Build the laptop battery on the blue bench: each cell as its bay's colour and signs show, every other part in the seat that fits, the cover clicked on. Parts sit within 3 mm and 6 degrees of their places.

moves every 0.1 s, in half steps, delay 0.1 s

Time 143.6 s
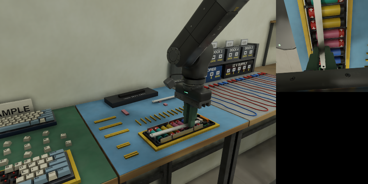C519 R539579385498600499453499588011e558443338

R500506496
R500504498500500498500
R500504498
R500504496
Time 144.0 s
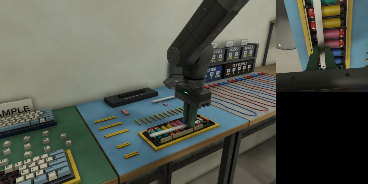C519 R539579385498600499453500588011e558443338

R500504494
R500504496
R498506496
hold
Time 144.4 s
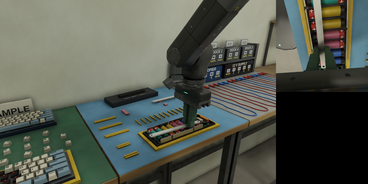C519 R539579384498600500453500588011e558443337

R498504498
R496504498
R494504500
hold
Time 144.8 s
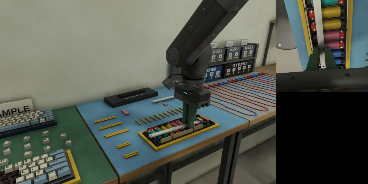C519 R538579384499600499453500588011e557443337

R496504504
R498504506
R498504506
R500504506
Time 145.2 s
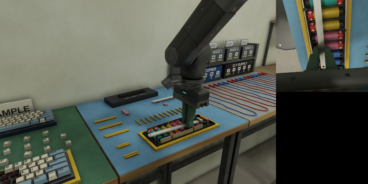C519 R538579385499600499453500588011e557443338

hold
R502504504
R504504502
R502504500
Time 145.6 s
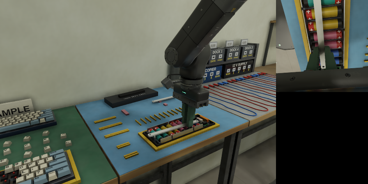C519 R538579386499600499453500588011e557444338

R502506498
R500506498500502500500
hold
hold
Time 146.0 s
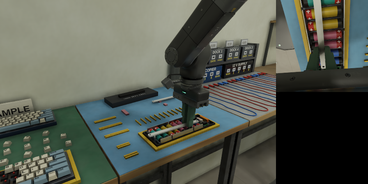C519 R538579386499600499454500589011e557444338

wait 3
R502504498
hold
hold
R506506500
R508506500
R508504498
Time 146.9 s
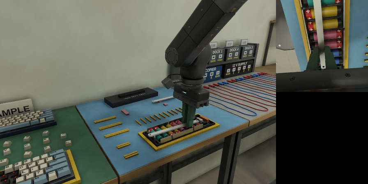C519 R538579386498600499454500589011e557443338

R508504496
R510506498
R510506496
hold
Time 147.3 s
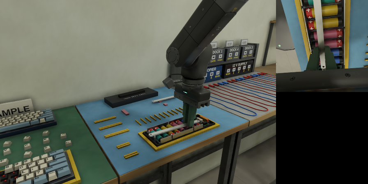C519 R539579386498600500454499589011e558443338

R512504494
R514504494
R514506494
R510506494498502498500
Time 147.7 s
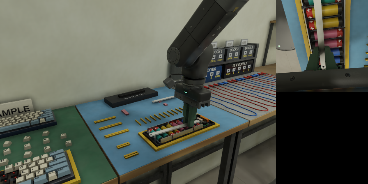C519 R539579385497600500454499589011e558443338

R506504494
R502504496498504498500
R498504498
R496506500500502498500
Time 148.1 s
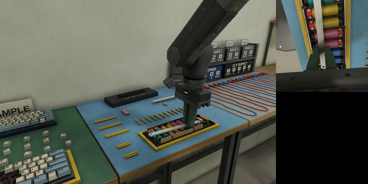C519 R539579385498600499456500590011e558443338

R496504500
hold
hold
hold
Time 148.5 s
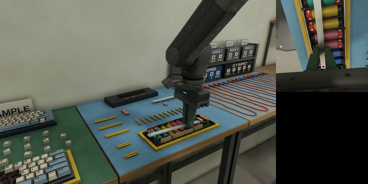C519 R538579385498600499456500590011e557443338

R500504498
hold
R500506496
R500504494
R498504494
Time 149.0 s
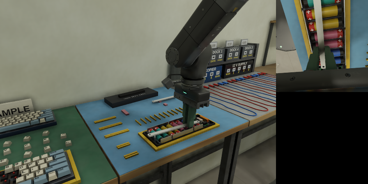C519 R538579385498600499456500590011e557443338

R498504492
hold
R500506494
R498504494
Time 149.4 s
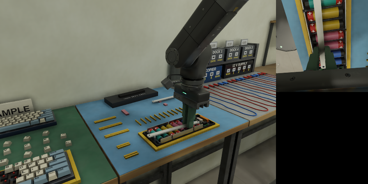C519 R538579384498600499456500590011e557443337

R498504496
R498504498
R496504498
R496506500
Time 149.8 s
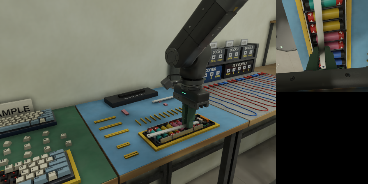C519 R537579384498600499456500590011e557443337

R498504502
R496504504
R496504506
R498504506
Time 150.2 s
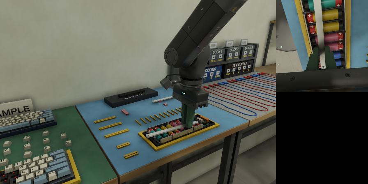C519 R537579384498600499456500590011e557443338

R500504506
R500504506
hold
R500506502
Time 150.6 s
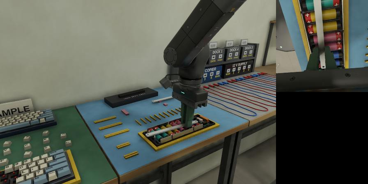C519 R537579385498600499456500590011e557444338

R502506504
R504504504
hold
hold
hold
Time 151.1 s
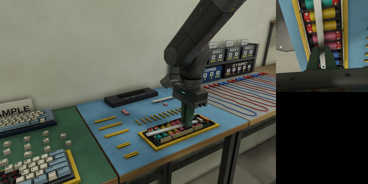C519 R537579386498600499456500590011e557444338

R500500500500500500510
R500500500500500500504
hold
hold
hold
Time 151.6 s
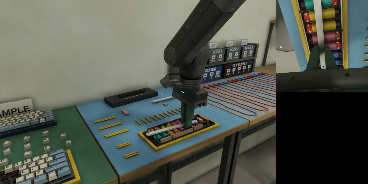C519 R537579386498600499456500590014e557444338

hold
hold
hold
R502494500500500500511
R504482502
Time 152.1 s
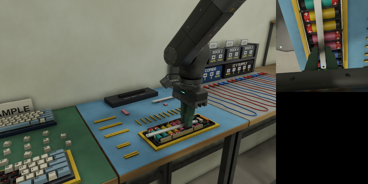C519 R537579386498600499456500590015e557444338

R504478518
R507484544
R511492576
R514498604502500498500
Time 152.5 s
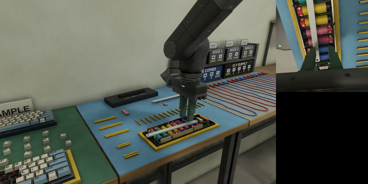C519 R539575395498600499456500590026e558444341

R518500620502498498500
R518500626502496498500
R518498626502496498500
R518498626502496498500
